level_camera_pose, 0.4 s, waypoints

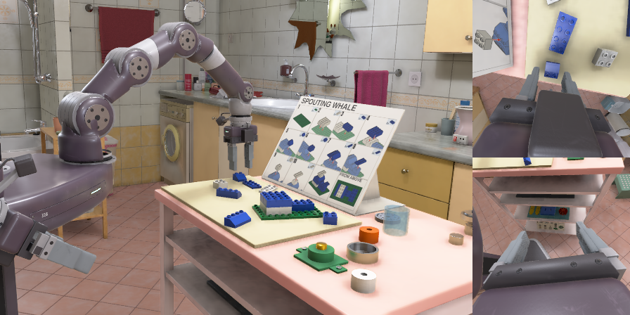R -248 298 677, 59 58 56, 71 -5 -70, 94. L 22 332 1446, 3 100 -3, -83 1 -55, 47. Base. Camera 391, 1 21 98, 100 -2 0
R438574419559558556571495430094 L506583611503600497417501445047 B500500500

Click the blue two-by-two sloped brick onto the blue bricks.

R438575419 L505590611503600497417501445047
